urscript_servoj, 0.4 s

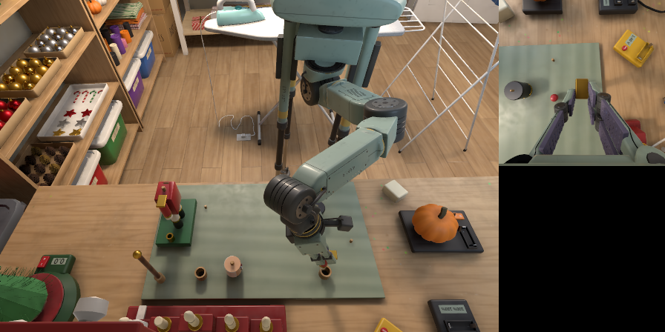R joints -34 112 90 70 86 113 -133, 814 60 1003, -5 38 -92, 99 17 2, 21. Torso joints 616. Camera 1089 -25 1651, -59 -18 -78, -23 97 -4
servoj([-0.5873, 1.9615, 1.5742, 1.2164, 1.5078, 1.9675, -2.3176])
rq_move(211)
set_torso([0.616])

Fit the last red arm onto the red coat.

servoj([-0.6063, 2.0524, 1.4527, 1.5036, 1.4876, 1.9086, -2.3268])
rq_move(235)
